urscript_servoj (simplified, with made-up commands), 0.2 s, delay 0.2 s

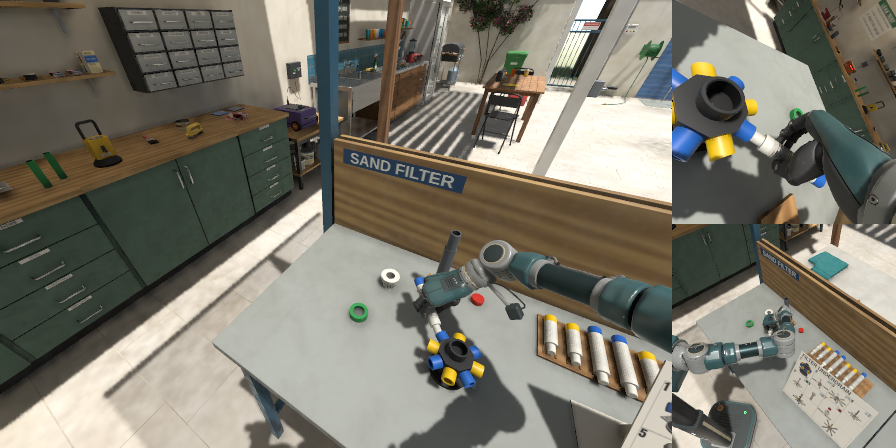R joints 75 68 -100 81 131 -54 -103, 513 -322 79, 20 1 -98, 0 100 1, 22, tips 15 29 124, 24 65 125, 6 65 125, -10 43 56, -22 42 51. Torso joints 809. Base. Camera 139 -18 684, 79 -11 -61, -14 -99 0
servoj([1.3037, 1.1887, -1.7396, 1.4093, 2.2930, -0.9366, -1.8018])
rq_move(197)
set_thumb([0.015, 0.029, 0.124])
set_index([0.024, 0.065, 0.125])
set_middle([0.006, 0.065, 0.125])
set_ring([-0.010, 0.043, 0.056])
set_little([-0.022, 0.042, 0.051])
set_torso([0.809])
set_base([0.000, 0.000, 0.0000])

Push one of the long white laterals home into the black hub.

servoj([1.3133, 1.1322, -1.7481, 1.3333, 2.2912, -1.0550, -1.7855])
rq_move(236)
set_thumb([0.018, 0.055, 0.114])
set_index([0.022, 0.051, 0.120])
set_middle([0.006, 0.052, 0.120])
set_base([0.000, 0.000, 0.0003])
